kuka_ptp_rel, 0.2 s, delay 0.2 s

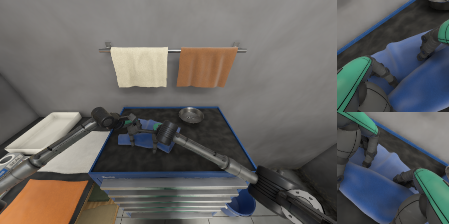R joints 42 18 -61 109 13 -82 68, 454 65 130, 5 22 -97, 100 4 6, 96, tips 15 -12 123, 21 106 124, 4 107 125, -13 107 121, -28 104 102. L joints 34 49 -39 111 50 -66 37, 488 158 129, -9 -21 -97, -98 18 5, 77, tips 15 13 123, 21 -54 125, 5 -105 125, -12 -105 122, -28 -104 102. Torso joints 360. Base. Head 0 36. Camera 100 0 579, 79 0 -61, 0 -100 0

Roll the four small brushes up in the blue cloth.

R: PTP_REL {A1 -0.29, A2 0.16, A3 -0.12, A4 0.64, A5 -0.26, A6 -0.32, A7 0.23}
R: GRIP(81.3)
R: SET_thumb({thumb_x -0.1, thumb_y 15.8, thumb_z 0.9})
R: SET_index({index_x 0.1, index_y -10.4, index_z 1.3})
R: SET_middle({middle_x 0.1, middle_y -10.9, middle_z 0.0})
R: SET_ring({ring_x 0.0, ring_y -13.0, ring_z 1.0})
R: SET_little({little_x -0.2, little_y -8.3, little_z 4.4})
L: GRIP(75.8)
